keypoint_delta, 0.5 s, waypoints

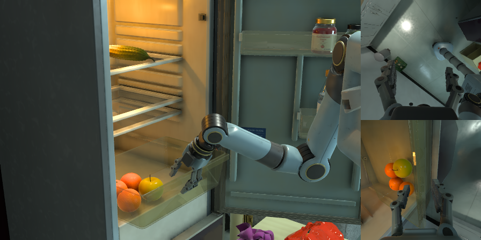R -4 591 1276, -42 84 34, 65 54 -54, 53. L 210 81 318, 0 100 0, -10 0 99, 104. Camera 700, 0 30 96, 100 0 0

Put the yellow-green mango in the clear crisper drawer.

R484399504474476506498499523 L499500500
